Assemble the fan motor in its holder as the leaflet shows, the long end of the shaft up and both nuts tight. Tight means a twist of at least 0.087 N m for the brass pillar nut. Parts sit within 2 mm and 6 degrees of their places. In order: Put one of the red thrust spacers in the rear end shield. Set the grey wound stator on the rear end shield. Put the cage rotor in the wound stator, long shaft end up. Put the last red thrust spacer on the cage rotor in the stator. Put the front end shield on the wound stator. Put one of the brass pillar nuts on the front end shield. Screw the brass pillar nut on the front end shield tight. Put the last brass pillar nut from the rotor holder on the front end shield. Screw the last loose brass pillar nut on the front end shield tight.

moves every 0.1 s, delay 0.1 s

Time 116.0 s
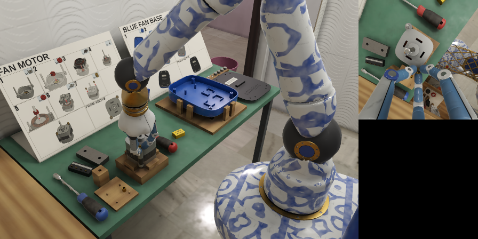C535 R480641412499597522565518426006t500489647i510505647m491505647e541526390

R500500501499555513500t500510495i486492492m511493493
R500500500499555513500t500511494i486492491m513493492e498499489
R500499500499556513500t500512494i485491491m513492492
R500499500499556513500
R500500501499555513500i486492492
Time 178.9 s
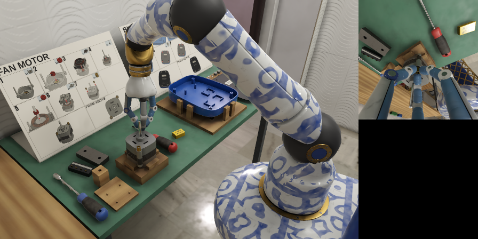C535 R479640437501598478600498494010t500486648i509506645m487505647e514543387

R500497500500444513500t500496499i504502500m496503499e510491509
R500498500500444513500t500495499i505502501m497503500
R500500500500445513500t500497500
R501500500500445513500
R501499500500445513500m500501500
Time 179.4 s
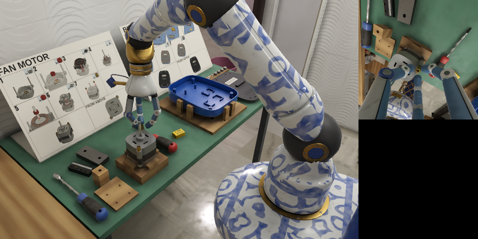C535 R479640437500597478551519584019t500482647i514508646m484508647e520539393

R500499500500445513500
R500500501500444513500
R500500501500444513500
R500499500501445513500i501501500
R499499500500445513500e507498508
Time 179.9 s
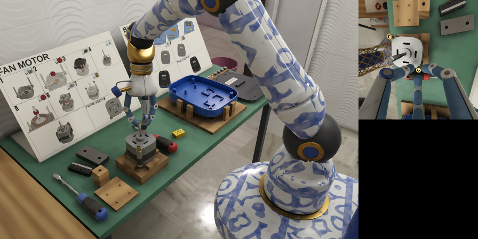C535 R479640437499597478447519583019t500482647i515508646m484509647e526536399

R499500500500445513500
R500500500500444513500
R500499500500445512500
R500500500500445512500
R500500500500444513500
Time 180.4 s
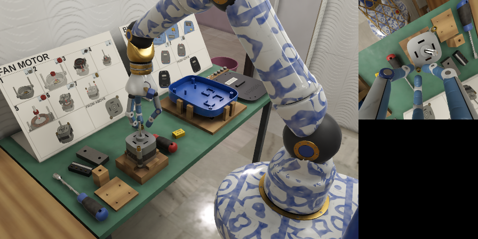C535 R479640437500597476400498493020t500482647i515509646m484509647e530536405

R500499500500444513500
R500500500501445513500
R500501500500445513500
R500501500500444513500e505501508
R500502500500444513500
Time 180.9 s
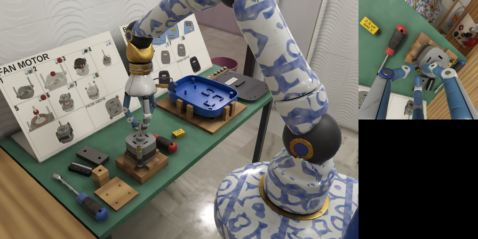C535 R479640437501597476460478411020t500482647i515509646m484509647e534536411

R500503499500448512500t500503500i499499500m503499500
R500503500500469508500t500505500i497498500m505498500
R500501500501490503500t500505500
R500500500t500505500i496498500m505497500
R500500500500500500500t500505500i496498500m505497500
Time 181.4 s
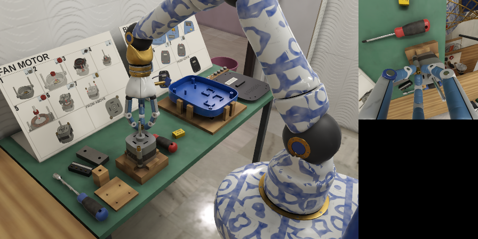C535 R479641437501597477511477403011t500488647i513507646m489507647e536536413

Rt500505500i496498500m503498500
Rt500500499i496497500m500500499
R501500500500504499500t500503498i497498498m506496497
R501500500500524494500t500507496i492495495m512493493
R500500500500545490500t500509496i492495494m513492493
